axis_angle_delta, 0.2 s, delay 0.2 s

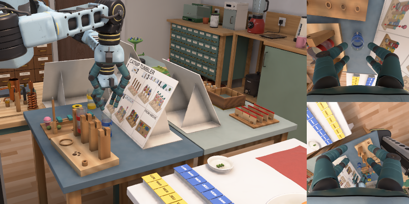R 393 -301 335, 0 2 -100, -100 4 0, 45, tips 18 -31 131, 19 30 131, -19 31 131, -19 -30 131. L 394 50 145, 0 0 -100, 90 44 0, 44, tips 19 30 131, 19 -30 131, -19 -30 131, -19 30 131. Base. Camera 361 -1252 661, 16 92 -36, 99 -16 4

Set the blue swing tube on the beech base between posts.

right position: 1.1 -4.0 -0.5; rotation: -0.93 -0.35 -0.09 0.7; gripper: 4.5; thumb: 0.0 -0.1 0.1; index: 0.0 0.0 0.0; middle: 0.0 0.0 0.0; ring: 0.0 0.0 0.0
left position: -0.3 -0.3 -1.3; rotation: -0.46 -0.76 0.47 0.2; gripper: 4.4; thumb: 0.0 0.0 0.0; index: 0.0 0.0 -0.1; middle: 0.0 -0.1 0.0; ring: 0.0 0.0 0.0
base: 0.0 0.0 0.0
